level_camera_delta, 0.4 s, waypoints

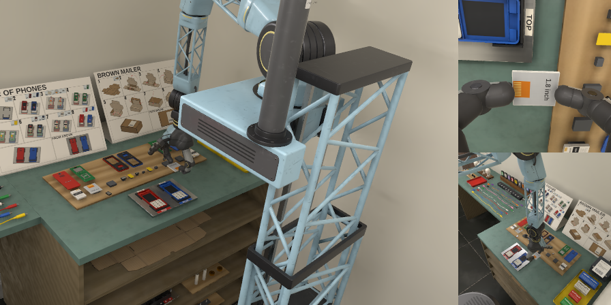R -74 962 1574, -3 100 4, -70 -4 71, 42, tips 0 -33 158, 30 118 162, 0 32 161, -30 122 160. Camera 1022, 7 49 87, 99 -13 0

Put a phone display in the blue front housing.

R495518416498502500496t500501500i500500500m500498499r500500500
